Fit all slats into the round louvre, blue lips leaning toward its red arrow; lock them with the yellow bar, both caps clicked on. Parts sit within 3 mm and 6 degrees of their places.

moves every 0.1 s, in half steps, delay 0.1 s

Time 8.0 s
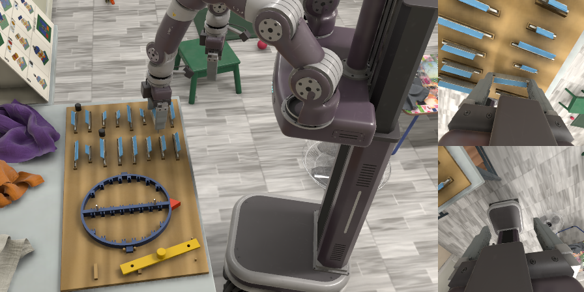C545 R514749581501600500515500599094e537625584 L473761536491600497469500595077e510644524

hold
hold
L500498500500500500487
hold
L503498499
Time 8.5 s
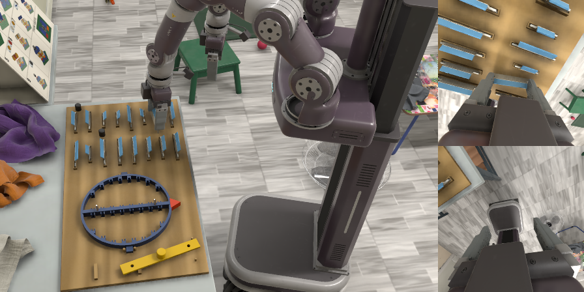C545 R514749581501600500515500599094e537625584 L473761536491600497468500595069e510644524

L503498499500500500492
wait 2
L503484499
L501470498
L500456491
L497450477
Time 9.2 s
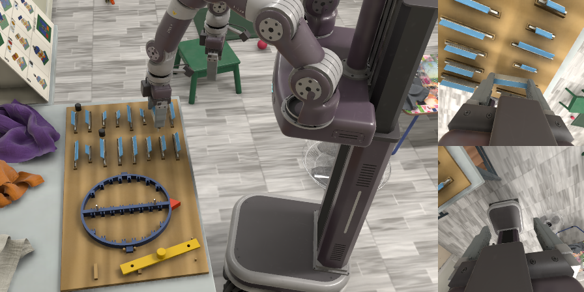C545 R514749581501600500515500599094e537625584 L473757536491600497468500595069e512640522

L490458448499504497500
L483474421499506497500
L478488400500506496500
L476496388500506496500
L477498386499506497500
